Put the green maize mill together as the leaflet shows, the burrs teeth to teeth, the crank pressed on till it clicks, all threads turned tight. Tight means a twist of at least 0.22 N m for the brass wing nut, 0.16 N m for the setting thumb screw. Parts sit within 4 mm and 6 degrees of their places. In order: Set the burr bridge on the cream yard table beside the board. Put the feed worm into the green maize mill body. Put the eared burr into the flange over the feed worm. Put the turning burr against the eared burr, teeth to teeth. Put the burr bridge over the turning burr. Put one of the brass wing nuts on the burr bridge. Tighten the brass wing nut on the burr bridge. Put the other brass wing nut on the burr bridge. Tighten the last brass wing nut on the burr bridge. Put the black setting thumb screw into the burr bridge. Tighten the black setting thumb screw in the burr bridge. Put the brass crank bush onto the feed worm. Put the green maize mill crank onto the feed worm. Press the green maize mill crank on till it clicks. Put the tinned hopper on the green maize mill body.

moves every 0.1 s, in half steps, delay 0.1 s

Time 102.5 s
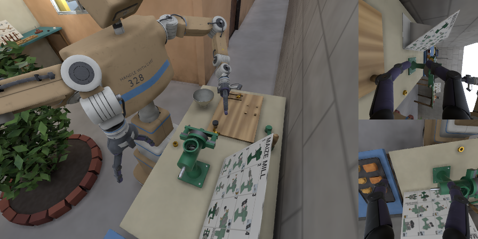C546 R449614319500600500558500581126t500426646i500574647e397537307 L537648401492536407492407465032t500524646i500476647e540591511

L527500557528474518500
L527500557527476515500
L529502557527476515500
L529502555529474516500
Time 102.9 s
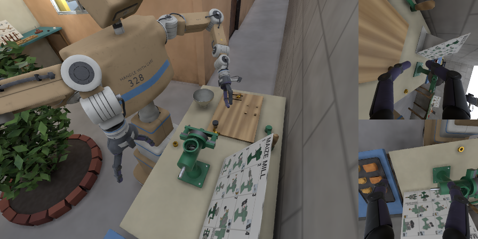C546 R449614319500600500558500581126t500426646i500574647e397537307 L543650413504553415511415448032t500524646i500476647e537584520

L527504555529474516500
L527504555529474516500
L527504555529474516500
L530504553529474516500
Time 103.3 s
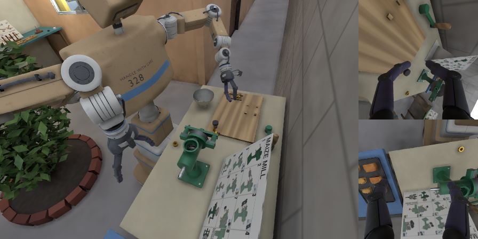C546 R449614319500600500558500581126t500426646i500574647e397537307 L550651425511569428531429437032t500524646i500476647e535579525

L529506555531474516500
L529508555531474516500
L530510553531474516500e516480479
L528510553529474516500e517478473
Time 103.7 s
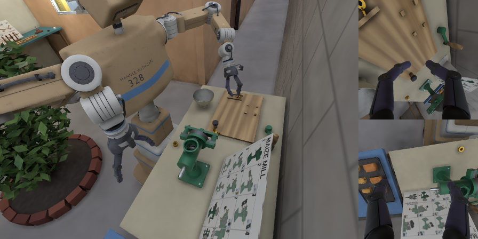C546 R449614319500600500558500581126t500426646i500574647e397537307 L555653435514581444548445432032t500524646i500476647e535575525

L528512553529474516500
L528514553529474516500
L528516551531474516500
L529518549531474516500
